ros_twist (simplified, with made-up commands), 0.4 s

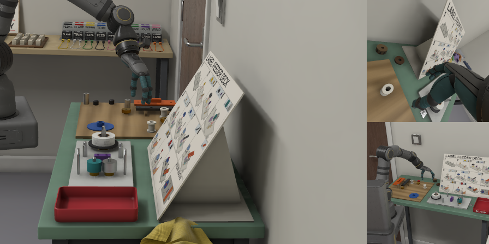R 423 -239 121, 0 0 -100, 15 -99 0, 64, tips 13 1 105, 20 78 106, 6 77 105. Base. Camera -41 -1750 541, 35 89 -29, 93 -35 5

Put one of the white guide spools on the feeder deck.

twist: {linear: {x: 0.076, y: 0.053, z: -0.030}, angular: {x: -0.01, y: 0.01, z: 0.05}}
gripper: {position: 0.064}
thumb: {thumb_x: 0.000, thumb_y: 0.000, thumb_z: 0.000}
index: {index_x: 0.000, index_y: 0.000, index_z: 0.000}
middle: {middle_x: 0.000, middle_y: 0.000, middle_z: 0.000}
cmd_vel: {linear: {x: 0.000, y: 0.000}, angular: {z: 0.000}}
